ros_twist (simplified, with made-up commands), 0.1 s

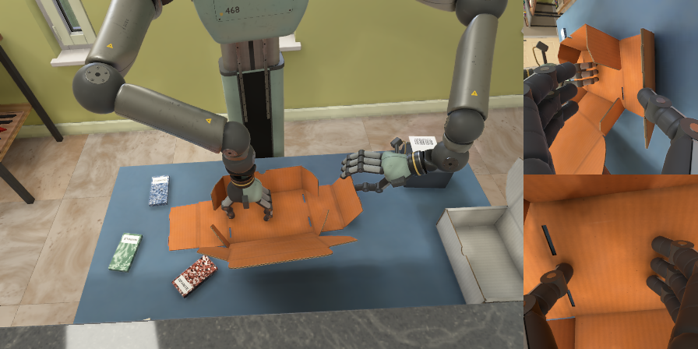R 456 -91 19, 0 2 -100, 5 100 2, 81, tips 0 -50 145, 23 49 147, 0 50 146, -23 47 146. L 465 200 110, -31 -79 -54, 19 50 -84, 63, tips 0 38 145, 23 -43 146, 0 -43 146, -23 -43 147. Base. Camera 1023 -92 858, -64 5 -77, 15 99 -6

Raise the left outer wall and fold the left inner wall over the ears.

right_twist: {linear: {x: 0.000, y: 0.000, z: 0.000}, angular: {x: 0.00, y: 0.00, z: 0.00}}
right_gripper: {position: 0.066}
right_thumb: {thumb_x: 0.000, thumb_y: 0.000, thumb_z: 0.000}
right_index: {index_x: 0.000, index_y: 0.000, index_z: 0.000}
right_middle: {middle_x: 0.000, middle_y: 0.000, middle_z: 0.000}
right_ring: {ring_x: 0.000, ring_y: 0.000, ring_z: 0.000}
left_twist: {linear: {x: -0.001, y: 0.082, z: 0.021}, angular: {x: 0.00, y: 0.00, z: 0.00}}
left_gripper: {position: 0.058}
left_thumb: {thumb_x: 0.000, thumb_y: 0.021, thumb_z: 0.001}
left_index: {index_x: 0.000, index_y: 0.030, index_z: 0.000}
left_middle: {middle_x: 0.000, middle_y: 0.030, middle_z: 0.000}
left_ring: {ring_x: 0.000, ring_y: 0.030, ring_z: 0.000}
cmd_vel: {linear: {x: 0.000, y: 0.000}, angular: {z: 0.00}}
